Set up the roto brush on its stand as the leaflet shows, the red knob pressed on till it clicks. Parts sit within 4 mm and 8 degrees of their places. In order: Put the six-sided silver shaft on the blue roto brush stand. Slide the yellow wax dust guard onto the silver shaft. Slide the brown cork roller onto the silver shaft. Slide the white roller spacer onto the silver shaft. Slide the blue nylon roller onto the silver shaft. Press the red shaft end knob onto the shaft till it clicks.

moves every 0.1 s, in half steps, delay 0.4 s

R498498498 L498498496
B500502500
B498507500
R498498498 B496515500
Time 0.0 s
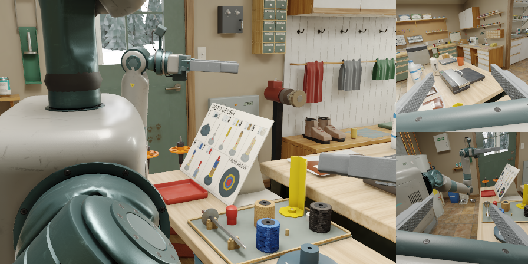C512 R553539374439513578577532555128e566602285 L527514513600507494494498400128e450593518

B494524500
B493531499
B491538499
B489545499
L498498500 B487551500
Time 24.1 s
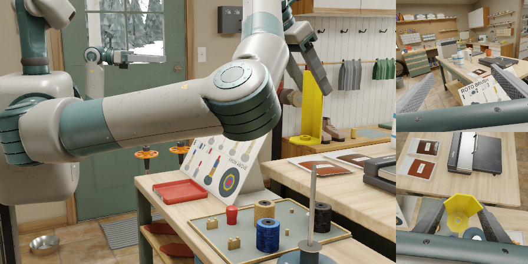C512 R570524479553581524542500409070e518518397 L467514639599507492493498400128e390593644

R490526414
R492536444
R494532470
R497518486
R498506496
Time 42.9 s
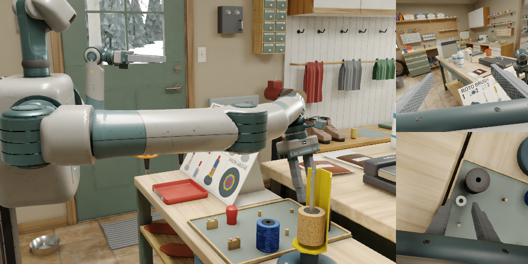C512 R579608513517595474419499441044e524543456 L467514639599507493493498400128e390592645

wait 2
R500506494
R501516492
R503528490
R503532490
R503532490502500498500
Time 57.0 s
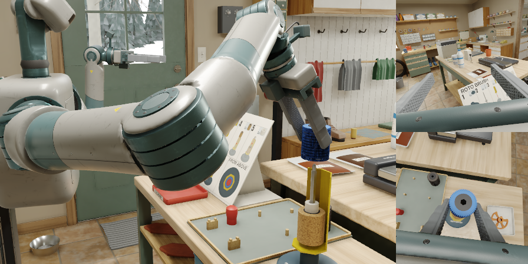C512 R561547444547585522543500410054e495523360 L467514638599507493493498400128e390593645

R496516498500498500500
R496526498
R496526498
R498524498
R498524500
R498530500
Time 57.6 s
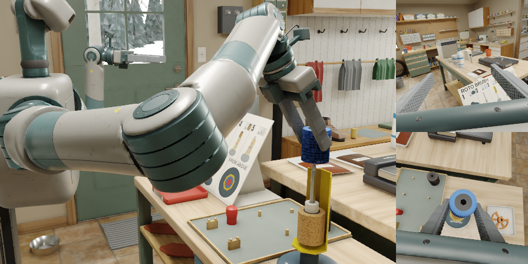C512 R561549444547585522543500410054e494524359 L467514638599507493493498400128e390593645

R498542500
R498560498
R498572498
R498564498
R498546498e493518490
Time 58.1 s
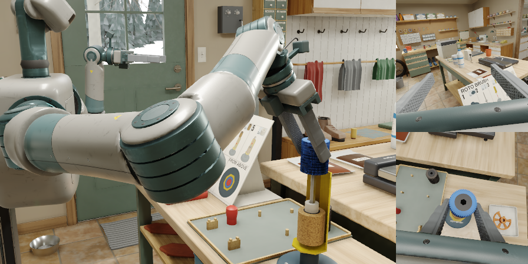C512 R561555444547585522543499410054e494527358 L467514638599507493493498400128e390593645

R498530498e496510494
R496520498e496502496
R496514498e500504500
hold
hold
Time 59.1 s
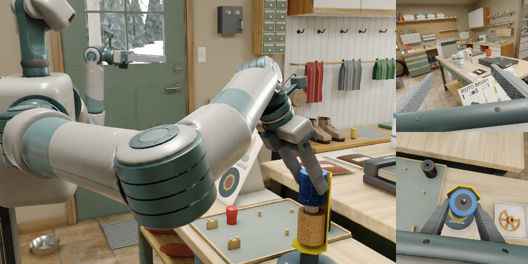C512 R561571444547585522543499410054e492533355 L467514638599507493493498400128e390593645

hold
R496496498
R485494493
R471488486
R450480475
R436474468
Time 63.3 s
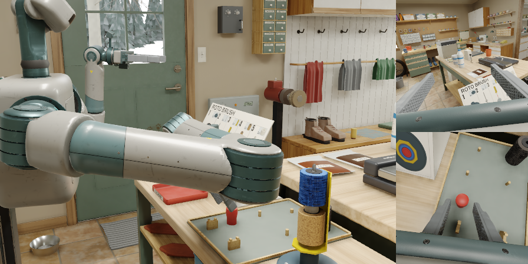C512 R521608505545585527551500414050e523550409 L467514639599507493493498400128e390592645

R510520505
hold
hold
hold
R498498498500500500460
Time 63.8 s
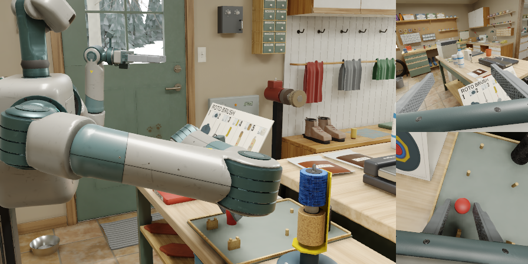C512 R525616508545585526551500414050e523556410 L467514639599507493493498400128e390592645

R500498498500500500460
R500498498500500500460
R500498498502500500490
R498496498502500500490
R498482496500500500490e502484502
R498464496e504470506
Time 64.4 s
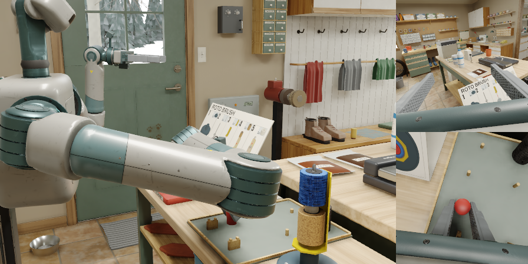C512 R525617508545585526551500414032e522557410 L467514639599507493493498400128e390592645

R500436496e506452504
R501416492e506440494
R512398477e500424474
R521390460500502500500
R530386446
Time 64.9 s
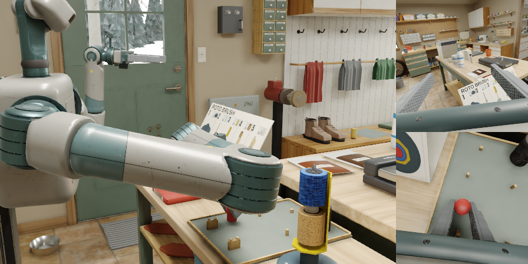C512 R525613508545585527551500414032e523555410 L467514639599507493493498400128e390592645

R534388437500504500500
R536388435500504500500
R536388435500504500500e469432436
R536388437
R536388435500504500500
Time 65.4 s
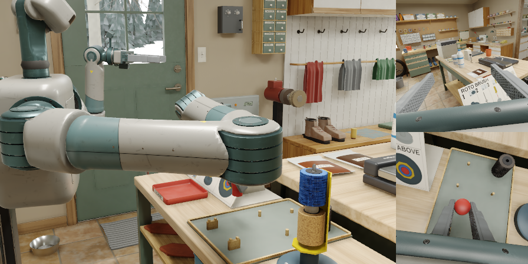C512 R529591501545585526551500414032e522540403 L467514639599507493493498400128e390592645

R537392433
R541396427500504500500
R546408419500504500500
R552420408e455476435
R557436400500504498500
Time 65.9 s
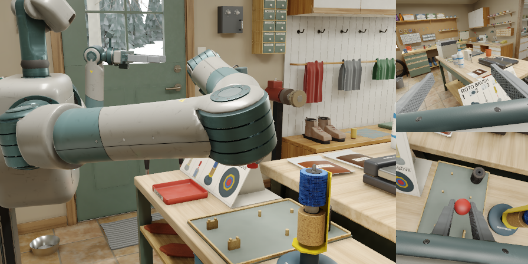C512 R537567487545585525549500413032e515526388 L467514639599507493493498400128e390593645

R561450393500506498500
R562464389
R562476389500506500500
R555496402
R546516419
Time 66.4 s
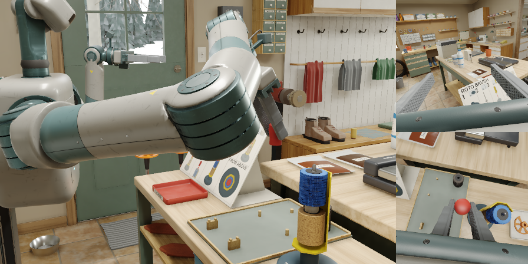C512 R548549469546585524547500412032e506519375 L467514639599507492493498400128e390593645

R530532444498502498500
R518536465
R507526483
R502512494
hold
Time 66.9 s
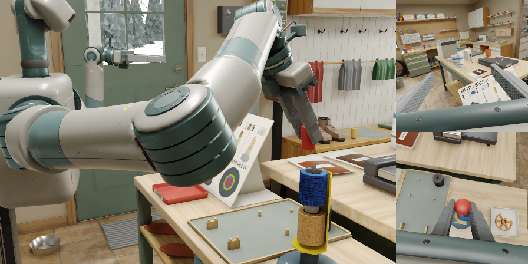C512 R561547448546586523544501410032e497523363 L467514638599507492493498400128e390593645

hold
R498498498
R498500498
R498504500
R496512500502502500500
R496516500
R496518498
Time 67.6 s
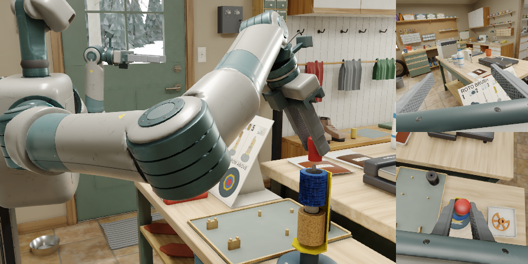C512 R563551445547586522544499410032e495526360 L467514638599507493493498400128e390593645

R498518500
R498518500
R498520498e498504498
R498520498e496504494
R498520498
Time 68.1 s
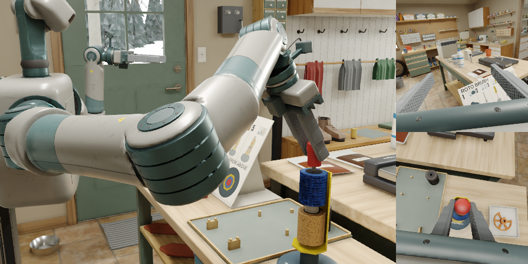C512 R562554445547585522543500410032e495528359 L467514638599507493493498400128e390593645

R498524498
R500528498
hold
R500528498
hold
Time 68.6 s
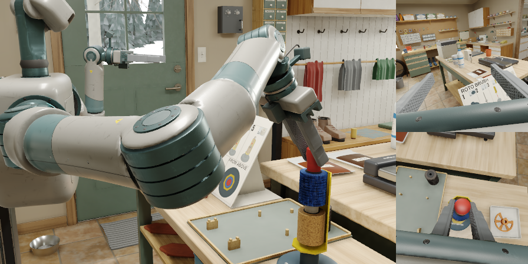C512 R562557445548585523543500410032e494529358 L466513639599507493493498400128e390592645

R500526498
R500522498
R500514498
R498506498
R498496498
R496490498
R496488498
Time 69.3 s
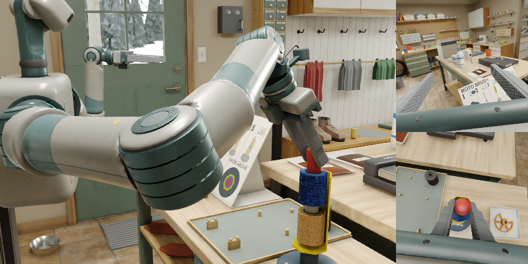C512 R562557445549584523543500410032e494529358 L466514639599507493493498400128e390593645

hold
hold
hold
hold
hold
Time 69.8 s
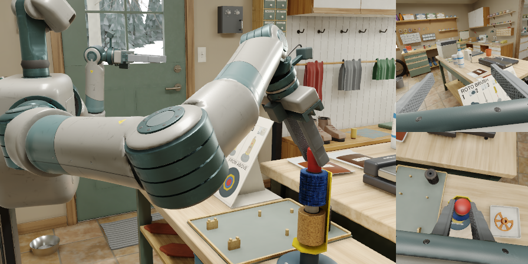C512 R563557445547585522543500410031e495528359 L467514638599507493493498400128e390593645

R498500498
R498504498
hold
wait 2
R498498500500500500537
hold
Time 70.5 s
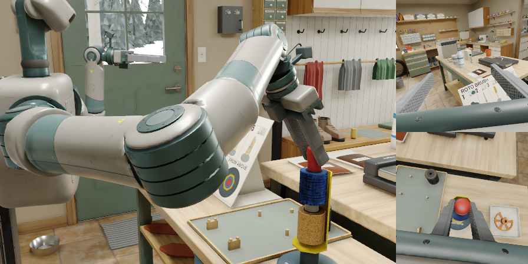C512 R562557445547585522543500410031e495528359 L467514638599507493493498400128e390592645

hold
R498500498
R492496495
R479486489
R456472479
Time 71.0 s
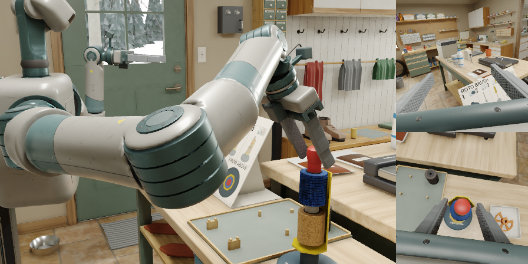C512 R562557445547585522543500410068e495528359 L467514638599507493493498400128e390592645

R434456469
R415444460
R409438456
R417444460
R434458469e464484474
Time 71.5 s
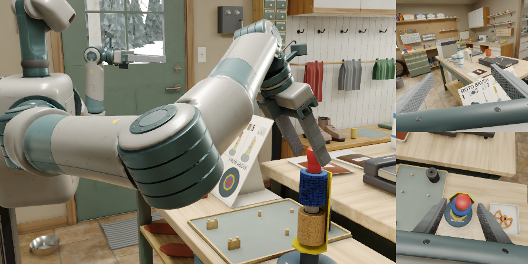C512 R558554443547585522543500410068e493528357 L467514638599507493493498400128e390593645

R456474479
hold
hold
R498498498
hold
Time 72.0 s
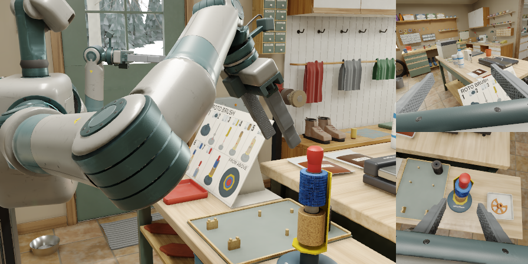C512 R541543435548585523543500410068e484525350 L467514638599507493493498400128e390593645

hold
hold
hold
hold
hold
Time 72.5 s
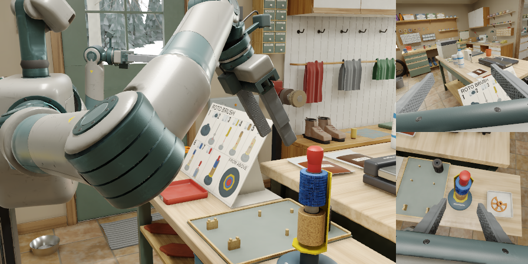C512 R540542434547585522543500410068e482524349 L467514638599507493493498400128e390593645

hold
hold
hold
hold
hold
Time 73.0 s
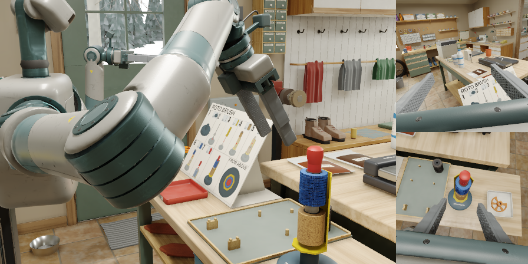C512 R540542434547585522543500410068e482524349 L467514638599507493493498400128e390593645

done
